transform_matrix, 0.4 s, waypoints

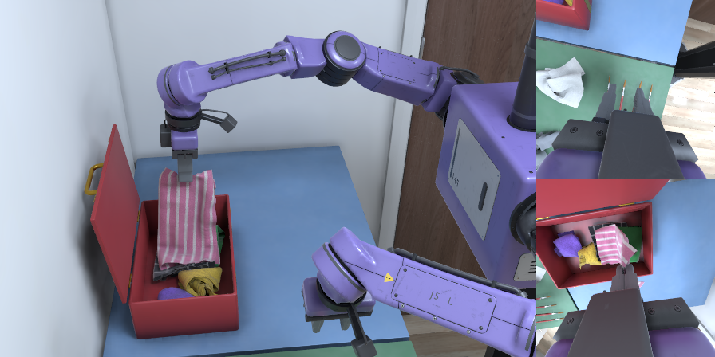R 669 -139 221, 8 -6 -99, 7 -100 7, 4. L 431 246 190, 1 -38 -93, -100 -3 0, 34. Base. Camera 560 856 890, -5 -82 -57, -100 7 -2
right matrix: 0.995 0.068 0.078 0.669 0.073 -0.995 -0.063 -0.139 0.073 0.068 -0.995 0.221; gripper: 0.004
left matrix: 0.029 -1.000 0.010 0.431 -0.925 -0.030 -0.379 0.246 0.379 0.001 -0.925 0.190; gripper: 0.034
base: 0.000 0.000 0.000

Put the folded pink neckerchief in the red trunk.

right matrix: 0.996 0.016 0.092 0.678 0.032 -0.984 -0.174 -0.196 0.087 0.176 -0.980 0.161; gripper: 0.002
